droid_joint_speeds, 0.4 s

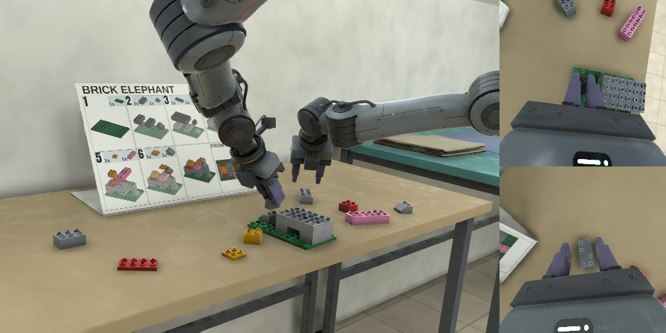R joints 24 14 -37 68 30 -67 -133, 621 -281 63, 45 -41 -79, -67 -75 0, 47. L joints 53 10 -80 56 -44 0 -144, 526 -83 63, 6 -62 -78, -100 -10 0, 14. Torso joints 488. Base. Camera -228 649 367, 73 -64 -23, -65 -76 6

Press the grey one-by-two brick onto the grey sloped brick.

[0.00, 0.00, 0.00, 0.00, 0.00, 0.00, 0.00, 0.50, 0.00, -0.04, -0.04, -0.12, 0.02, 0.08, -0.08, 1.00, 0.000, 0.000, 0.000, 0.000]
